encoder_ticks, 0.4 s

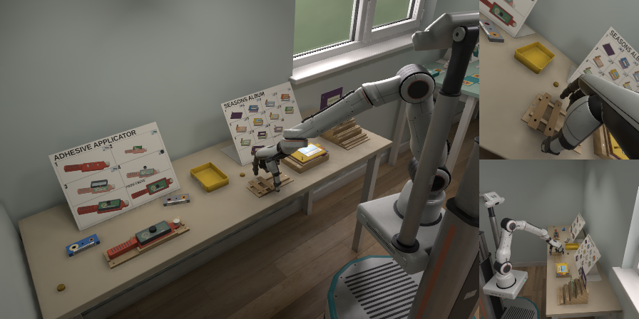R joints -63 13 113 -61 42 72, 404 486 36, 3 1 -100, 96 29 3, 81, tips 21 -3 177, 21 136 178, 9 62 106, -14 57 94, -30 55 85. Torso joints 378. Base. Camera -716 944 924, 80 -25 -54, -32 -95 -4
1331,2199,3330,1356,2523,2867,81,21,-3,177,21,136,178,9,62,106,-14,57,94,-30,55,85,378,0,0,2048

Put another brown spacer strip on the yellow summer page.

1334,2209,3338,1344,2504,2893,81,21,-3,177,21,136,178,9,61,105,-14,58,94,-30,56,84,378,0,0,2048
